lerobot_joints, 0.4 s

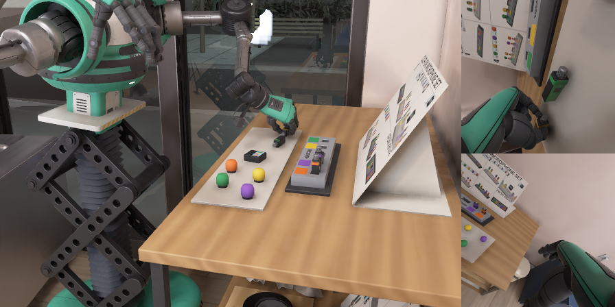R joints -36 77 87 111 90 -98 8, 350 -483 1198, 0 0 -100, 100 0 0, 96, tips 15 -12 123, 21 106 124, 4 106 125, -13 107 122, -28 104 102. L joints 100 26 -120 105 -140 91 -109, 509 162 882, 5 67 -74, -100 8 1, 8, tips 15 -29 124, 16 -62 126, 6 -43 74, -10 -40 66, -22 -39 60. Torso joints 270. Base. Camera 742 -1196 1312, -27 90 -34, 96 28 -1
{"right_j1.pos": -36.1, "right_j2.pos": 76.6, "right_j3.pos": 86.9, "right_j4.pos": 111.0, "right_j5.pos": 90.4, "right_j6.pos": -98.3, "right_j7.pos": 7.7, "right_grip.pos": 100, "right_thumb_x.pos": 15.0, "right_thumb_y.pos": -12.0, "right_thumb_z.pos": 123.1, "right_index_x.pos": 21.1, "right_index_y.pos": 105.6, "right_index_z.pos": 124.2, "right_middle_x.pos": 4.0, "right_middle_y.pos": 106.3, "right_middle_z.pos": 125.3, "right_ring_x.pos": -12.5, "right_ring_y.pos": 106.7, "right_ring_z.pos": 121.6, "right_little_x.pos": -28.2, "right_little_y.pos": 104.3, "right_little_z.pos": 102.2, "left_j1.pos": 100.2, "left_j2.pos": 26.4, "left_j3.pos": -120.5, "left_j4.pos": 105.4, "left_j5.pos": -139.6, "left_j6.pos": 91.1, "left_j7.pos": -109.0, "left_grip.pos": 9, "left_thumb_x.pos": 15.0, "left_thumb_y.pos": -29.0, "left_thumb_z.pos": 124.5, "left_index_x.pos": 15.5, "left_index_y.pos": -61.7, "left_index_z.pos": 126.0, "left_middle_x.pos": 6.0, "left_middle_y.pos": -43.2, "left_middle_z.pos": 74.2, "left_ring_x.pos": -9.7, "left_ring_y.pos": -40.3, "left_ring_z.pos": 65.9, "left_little_x.pos": -21.7, "left_little_y.pos": -38.8, "left_little_z.pos": 59.9, "t1.pos": 269.8, "forward.pos": 0.0, "left.pos": 0.0, "turn_left.pos": 0.0}

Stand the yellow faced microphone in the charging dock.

{"right_j1.pos": -36.1, "right_j2.pos": 76.6, "right_j3.pos": 86.9, "right_j4.pos": 111.0, "right_j5.pos": 90.4, "right_j6.pos": -98.3, "right_j7.pos": 7.8, "right_grip.pos": 100, "right_thumb_x.pos": 14.9, "right_thumb_y.pos": -12.0, "right_thumb_z.pos": 123.1, "right_index_x.pos": 21.1, "right_index_y.pos": 105.6, "right_index_z.pos": 124.2, "right_middle_x.pos": 3.9, "right_middle_y.pos": 106.3, "right_middle_z.pos": 125.3, "right_ring_x.pos": -12.6, "right_ring_y.pos": 106.7, "right_ring_z.pos": 121.6, "right_little_x.pos": -28.2, "right_little_y.pos": 104.3, "right_little_z.pos": 102.2, "left_j1.pos": 102.6, "left_j2.pos": 28.8, "left_j3.pos": -116.9, "left_j4.pos": 106.2, "left_j5.pos": -135.8, "left_j6.pos": 89.4, "left_j7.pos": -110.7, "left_grip.pos": 0, "left_thumb_x.pos": 16.2, "left_thumb_y.pos": -43.2, "left_thumb_z.pos": 120.2, "left_index_x.pos": 17.5, "left_index_y.pos": -49.0, "left_index_z.pos": 120.8, "left_middle_x.pos": 6.0, "left_middle_y.pos": -43.2, "left_middle_z.pos": 71.2, "left_ring_x.pos": -9.7, "left_ring_y.pos": -40.3, "left_ring_z.pos": 62.9, "left_little_x.pos": -20.6, "left_little_y.pos": -39.7, "left_little_z.pos": 56.6, "t1.pos": 269.8, "forward.pos": 0.0, "left.pos": 0.0, "turn_left.pos": 0.0}
